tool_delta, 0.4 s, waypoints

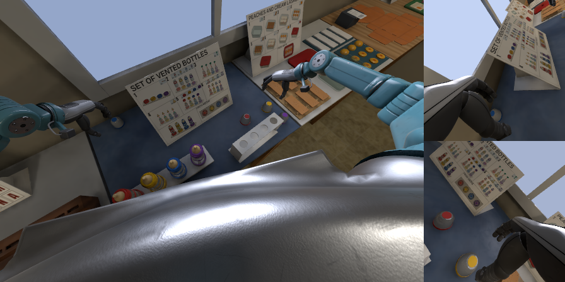R 293 532 504, 0 100 1, -77 -1 63, 76, tips 15 1 124, 21 93 126, 4 92 125. L -393 445 272, 0 100 0, -13 0 -99, 62, tips 15 -8 124, 21 -86 126, 4 -85 125. Base. Camera 647, 0 91 42, 100 0 0

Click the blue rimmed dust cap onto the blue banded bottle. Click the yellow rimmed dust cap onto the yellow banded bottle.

R507490548501501503487t500507500i500495500m500494500 L455451548501491510499t500500500i500500500m500500500 B500500500
